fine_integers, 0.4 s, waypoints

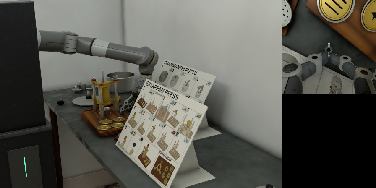R 26 -586 819, 7 5 -100, 84 53 9, 0, tips 0 -13 175, 30 105 171, 0 9 177, -30 100 174. Base. Camera -1524 175 1437, 86 -42 -29, -44 -90 -3
2606,-58643,81886,14955,27132,1206,0,0,-1296,17498,3034,10459,17144,0,931,17685,-3034,10032,17400,0,0,0

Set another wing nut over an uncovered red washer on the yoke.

2620,-58656,91212,14946,27153,1179,0,0,-515,17148,3034,9659,17544,0,-268,17175,-3034,9493,17591,0,0,-2
